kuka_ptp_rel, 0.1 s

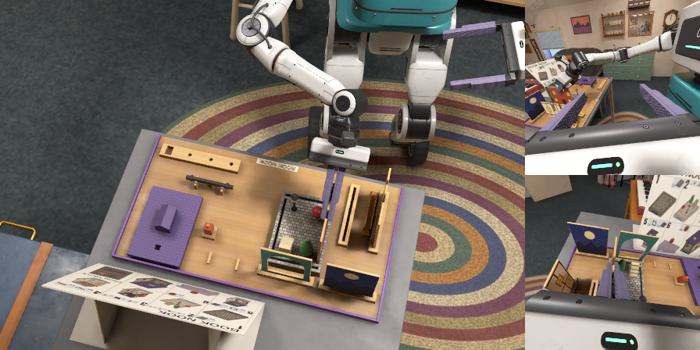R joints 69 29 -70 84 -152 74 65, 708 -188 151, 73 -13 -67, -18 -98 0, 5. L joints 17 42 -2 125 113 -72 143, 364 82 295, 6 -98 -21, -99 -8 7, 128. Torso joints 341. Base. Camera 1368 -264 1550, -47 -5 -88, -7 100 -2

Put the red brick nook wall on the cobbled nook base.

R: PTP_REL {A1 0.04, A2 0.02, A3 0.18, A4 -0.18, A5 0.40, A6 -0.07, A7 -0.16}
R: GRIP(17.6)
